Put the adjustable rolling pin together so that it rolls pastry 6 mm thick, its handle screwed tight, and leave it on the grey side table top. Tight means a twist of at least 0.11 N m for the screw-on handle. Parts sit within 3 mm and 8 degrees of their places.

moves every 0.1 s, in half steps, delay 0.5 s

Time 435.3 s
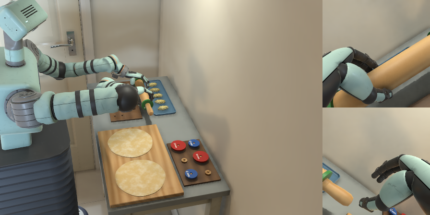C534 R490714570541587528586453521042t513512605i518566606m503567605e476658489 L484732622535590475407529476038t513486604i517435605m502435606e377718642

R505538505 L500512498
R505536503 L498510499
R504520501 L498504499
hold
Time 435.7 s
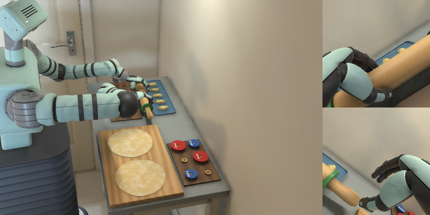C534 R489722573540587528586453521042t513512605i518566606m503567605e476667491 L484737623535590475407530477038t513486604i517435605m502435606e376720640

hold
hold
hold
R505512503t500503500i500497500m500498500
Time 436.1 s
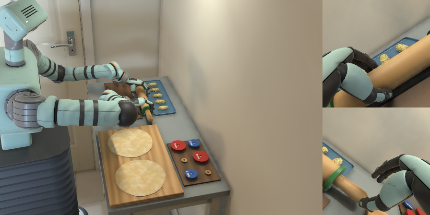C534 R491731575540587528586453522042t513512605i518566606m503567605e475676492 L484741622535590475407530477038t513486604i517435605m502435606e375722639

R512526505t500504500m500499500
R512526507t501513498i499492498m500496499
R512522505t500502500i500498500m500499500
R507518504t500498500i500501500m500498500e495506514
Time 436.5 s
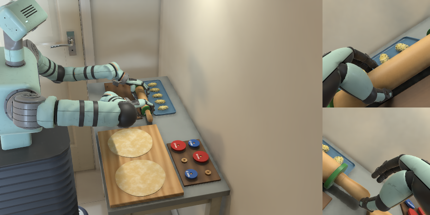C534 R491732575540587528586453522042t513512605i518566606m503567605e475677492 L484741622535590475407530477038t513486604i517435605m502435606e375722639

R505514503
Ri500502500
R500500498
Lt501472492i501518496m501511497
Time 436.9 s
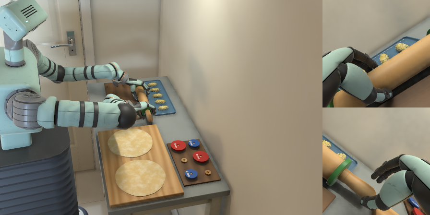C534 R493737577540587528586453521035t513517604i518562605m503565605e474680493 L484741623535590475407530477038t513486604i517435605m502435606e375722639

hold
hold
hold
hold
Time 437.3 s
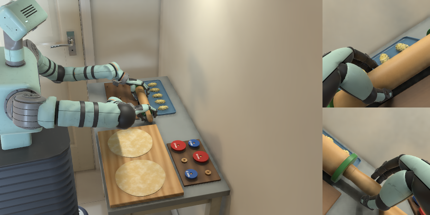C534 R495741578541587528586453521036t513515604i518563605m503564605e474681495 L484741623535590475407530477038t513486604i517435605m502435606e375721639

Rt500503500i500498500m500498500
Rt500505500i500495500m500496500
hold
Rt500504500i500495500m500496500
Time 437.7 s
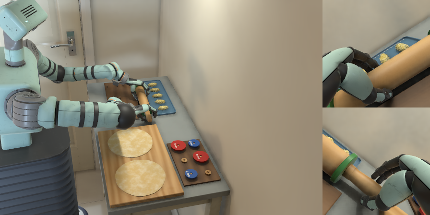C534 R495741578540587528586453521036t513515604i518564605m503564605e474681495 L484741623535590475407530477038t513486604i519435605m503435606e375722639

Rt500499500i500495500m500496500
Rm500496500
Ri500495500m500496500
Ri500495500m500496500
Ri500501500m500496500 Lt503471492
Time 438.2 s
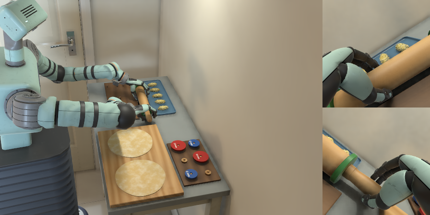C534 R495741578540587528586453521029t513518604i518560605m504560605e474681495 L484741623535590475407530477038t512486604i519435605m503435606e375722639

Rm500496501
Rm500498501
Rt500506499i500494499m500500499
Rt501512498i500491498m500498498
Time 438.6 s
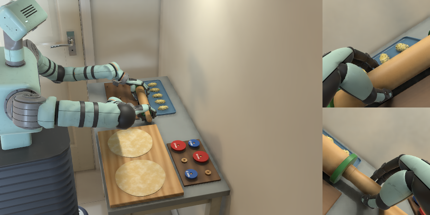C534 R495741578540587528586453521026t513517604i518555605m504556605e474681495 L484741623535590475407530477038t512486604i519435605m503435606e375722639

Rt501515497i499489497m500496497
hold
Rt501514497m500495498
hold
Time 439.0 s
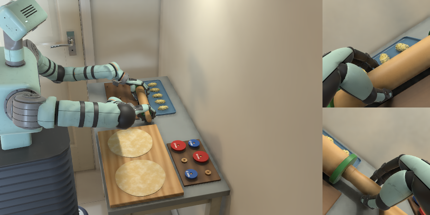C534 R495741578540587528586453521026t513516605i518556605m504553606e474681495 L484741623535590475407530477038t513486604i519435605m503435606e375722639

hold
hold
hold
hold
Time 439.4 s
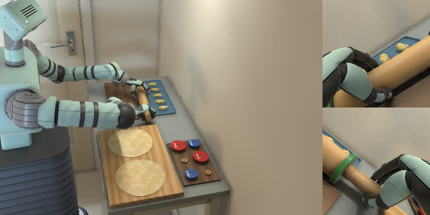C534 R495741578540587528586453521022t513518604i517553605m503553605e474681495 L484741623535590475407530477038t513486604i519435605m503435606e375721639

L499498496t503476494i498514497m500509498
Lt501491498i499506499m500504499
Lt500501500i501500500m500499500
Lt500501500i501499500
Lt500501500i501498500m500498500
Lt500501500i500498500m500497500
Lt500505500i500495500m500495500
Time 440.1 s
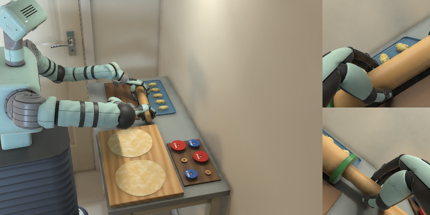C534 R495741578540587528586453522022t513518604i517553605m503552605e474681495 L484741622535590475407530477038t513486604i518435605m503435606e375722639

L498496499t500505500i499495500
Li499497500
Li499500500m500500499
hold
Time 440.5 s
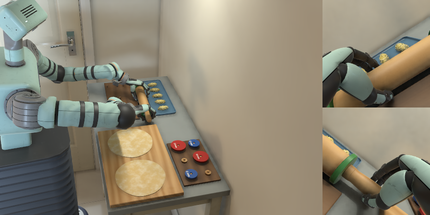C534 R495741578540587528586453522022t513518604i517553605m503552605e474681495 L484741622535590475407530477042t513489604i519434605m503434606e375722639

L498492499
L494486500
L489472505500500500500t500500501
L484458510t500498500
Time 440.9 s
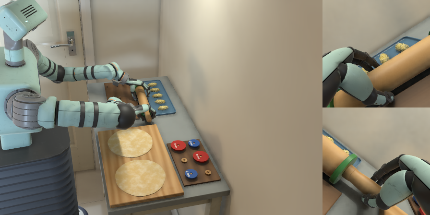C534 R495741578540587528586453522022t513518604i517553605m503552605e474681495 L484741623535590475407530477050t513492604i518429605m503429606e375722639

L481452521500500502500e495478522
L480452534501500506500e495470528
L481460554505498511500
L482470575506498517500
L483478587507498521500
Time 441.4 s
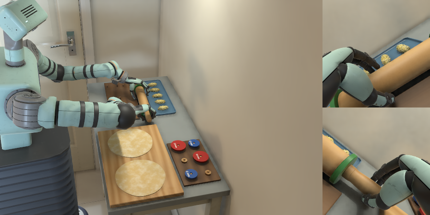C534 R495741578540587528586453522022t513518604i517553605m503552605e474681495 L483739623535590475407529477051t513494604i518430605m503430605e374720640

L484484593508496523500
L488492583507496521500
L490504566506498517500
L494520541507498511500
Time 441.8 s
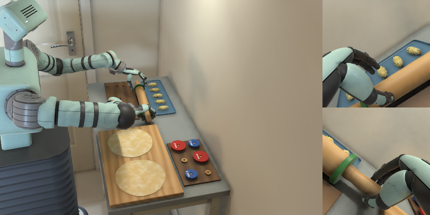C534 R495741578540587528586453522022t513518604i517553605m503552605e474681495 L479730632531592477406526477049t513492604i518430605m503430605e372714647

L500532515503498505500
L500522502
Rt500515497m500496499 L500506498
L497498497502500500500
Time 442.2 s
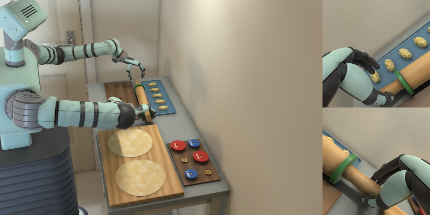C534 R495741578540587528586453522022t513518604i517553605m503552605e474681495 L475727651516597482404512476049t513491604i518430605m503430605e373702654

hold
Rt500512498i500493498m500497499 L500496498t500497500i500502500m501502500
Rt500504499i500497499m500499499 L501504498t500495500i500505500m501505500
Rt500499500i500501500m500501500 L503512495500502500500t500495500i500505500
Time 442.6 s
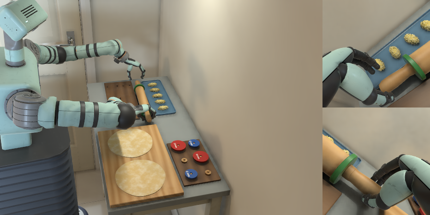C534 R495741578540587528586453522022t513518604i517553605m503552605e474681495 L475733657511598484403507475049t513491604i518430605m503430605e374702653

Rt500499500i500501500m500501500 L505514495500504500500t500495500i500505500m500505500
Rt500499500i500502500m500502500 L505514495t500497500i500502500m500501500
R497496497500502500500t500498500i500502500m500503500 L502514493500502500500t500489498i500507499m500503499
R495496495t500495500i500506500m500506500 L500512494t500499500i500501500m499500500
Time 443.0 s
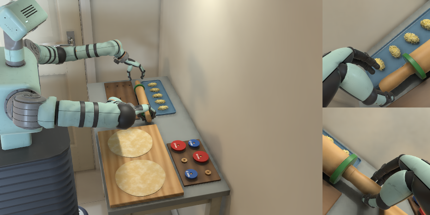C534 R495741578540587528586453521022t512518605i517553605m503553605e474681495 L474733657511598485403507475048t513491604i518430605m503430605e374702653

R493496496500504498500i500508500m500508500 L501510496t500490499i500507499m500504500
R493496496t501499500e496516499 L501508496t500504501i500498501m500500501
R495498497500502500500t501502500 L499504496
Rm501502500
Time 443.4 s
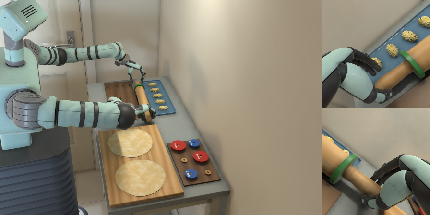C534 R495741578540587528586453521026t512516605i517555605m503554605e474681495 L476737657511598484403507477037t513486604i518436605m504436605e375704652

Li500499500
hold
hold
hold
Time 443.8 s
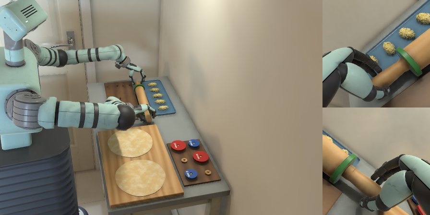C534 R494740577542587527586453520037t512513605i517562605m503562605e473683495 L476740656511598484403507478027t513479604i518440605m504438605e376705651

Rt500506500i500495500m500495500 Lt500495500i500506500m500505500
hold
Rt500506500i500495500 Lt500495500i500506500m500505500
Rt500505500i500495500m500495500 Lt500496500i500506500m500505500
Rt500505500i500495500 Lt500496500i500506500m500505500
Rt500500499i501500500m500495500 Lt500501500i500501500m500506500
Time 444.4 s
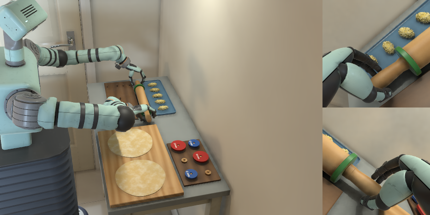C534 R494741577542587527586453519036t513515605i517563605m504564605e473683495 L476740656511598484403507478034t513484604i518437606m504437605e376705651

Rt501511497i500494498m500498499 Lt500490497i500507497m500503498
Rt502524492i500486495m500494497 Lt502477492i499515494m500506497
Rt503533486i499480492m500491496 Lt503466486i499521492m500509496
Lt503468487i499520492m500509496
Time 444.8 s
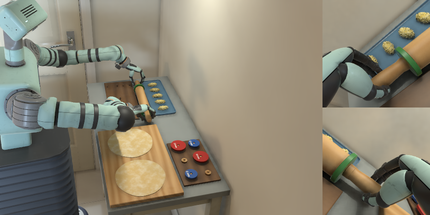C534 R494741577542587527586453519025t513521605i517557606m504558605e473683495 L476740656511598484403507478023t513479605i518444606m504443606e376705651

Ri499480492m500490496 Li499521492m500510496
Li498521491
hold
hold
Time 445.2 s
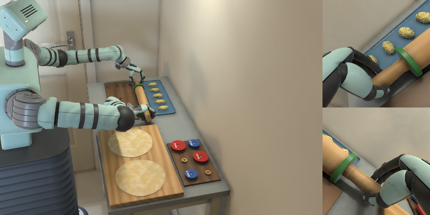C534 R494741577542587527586453519022t513522604i518556605m504557605e473683495 L476740656511598484403507478020t513478604i518446605m503445605e376705651

hold
R500494498498500509500 L497496497504502491500e492516494
R500494500496500517500 L495496497506502482500t503468486i492520491
R500494500497500521500 L495496495505500480500
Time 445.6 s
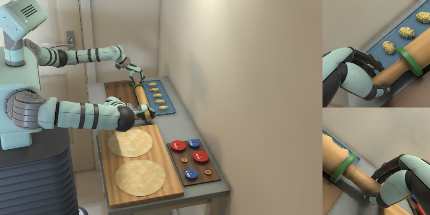C534 R494741577542587527586453519021t513523604i518556605m503557605e473684495 L476740656511598484403507477019t514478604i524447605m503445605e376705651

R501494498497500521500 L495498495505500478500
R503494497495500520500 L495498495505502478500
R501496498495500520500 L495498497505502478500
R501496498495500522500 L495498497505500478500
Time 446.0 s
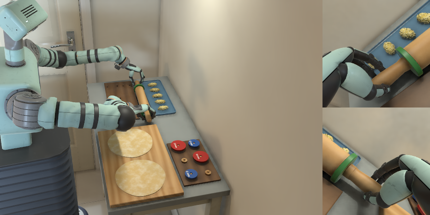C534 R494741577538589526588457520021t512523604i518556605m503556605e473683494 L476740656515598486403512477019t514478605i525448605m503445605e375707651

R501494498495500522500 L495498497505500478500t504469486i494522490m501511495
R501494498495500522500e502480501 L495498497505500478500
R501496498497500519500 L495498497505500480500
R501496498499500513500 L497496497505500486500t504470487i494524489
